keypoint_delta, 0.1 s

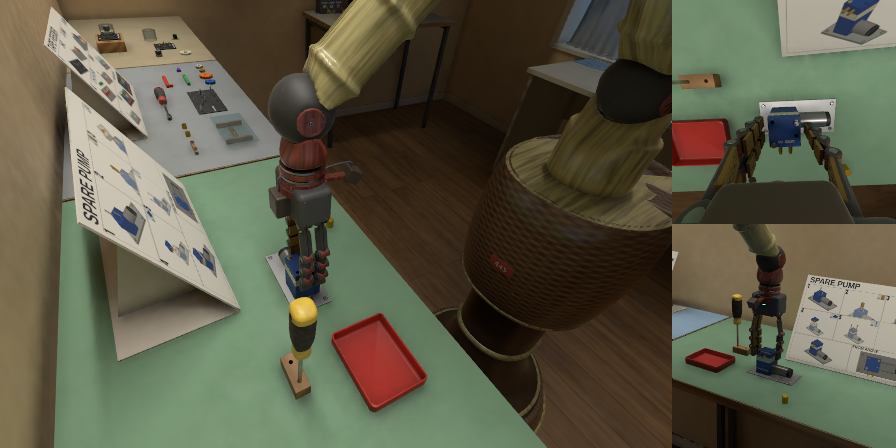R -28 460 421, 1 100 0, -48 0 88, 64. Camera 533, 4 66 75, 100 -6 0

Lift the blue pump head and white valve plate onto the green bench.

R499502500
